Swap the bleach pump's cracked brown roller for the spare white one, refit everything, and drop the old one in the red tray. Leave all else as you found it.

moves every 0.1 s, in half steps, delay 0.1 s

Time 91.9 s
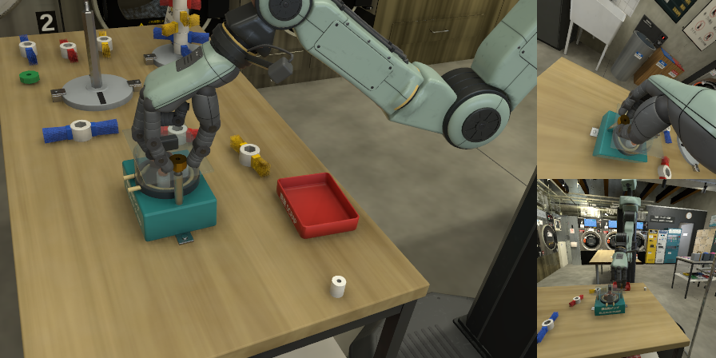C536 R475606406495600499402495481019t520534649i531571650m509574650r487548579e582591428

R500498500500484500500i499497499
R500496500500452500500t500508498i500496499m500495498r500500497
R500494502500432500500t501511497i499495498m500494497r500500497
R499494504500424500500t501512496i499494498m500493497r500500497
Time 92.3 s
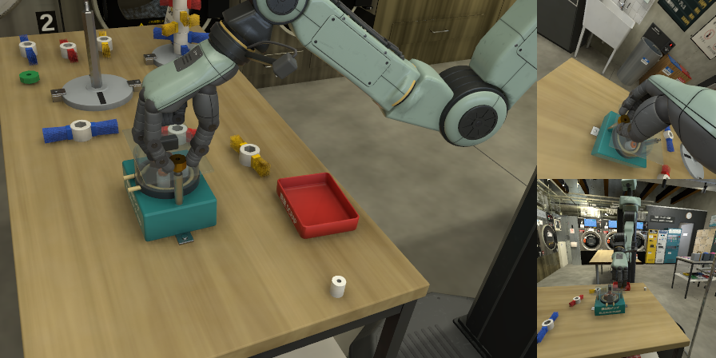C536 R476606406496600499406496465017t520536649i530571649m508573650r487548575e580590430

R500498502498420500500t501514496r500501497
R498498500498420500500m500493497r500501497
R498498502500418500500i499494498r500501497
R500496502500416498500r500501497
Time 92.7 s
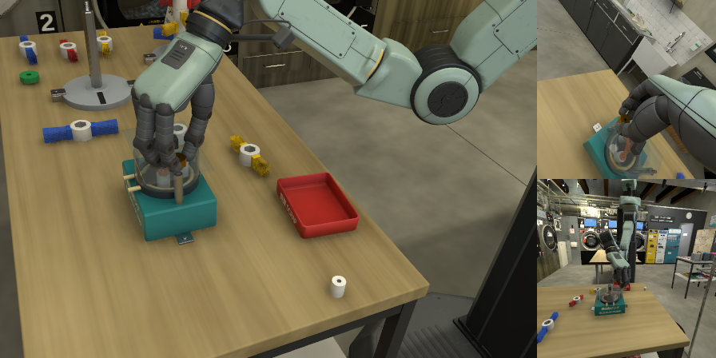C536 R476606406497600497442496419016t520537648i530571649m508573650r487549571e570584435

R498496502498420498500
R498498500498424500500
R500498500500432500500r500501499
R500496500500456498500
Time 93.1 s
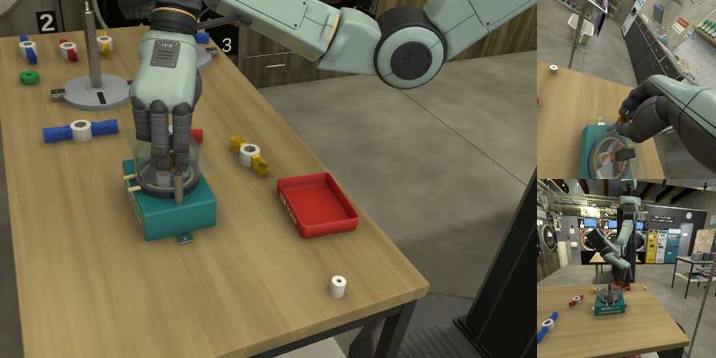C536 R476606406499600495499495400016t520537648i530571649m508573650r487550568e554570437

hold
R500498500500498500500
Rt500509498i499497499m500495498
R500498500
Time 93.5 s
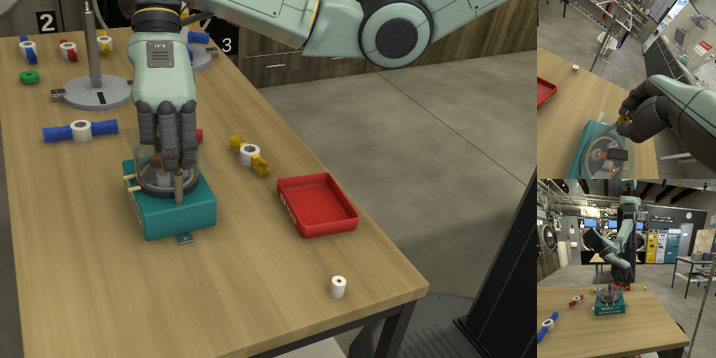C536 R476605406501600495518495402016t520537648i530571649m508573650r487551568e549564436

R500488500
R500474498500502500500
R502468490500514500500
R505470483500526500500t500511497i500496499m500494498
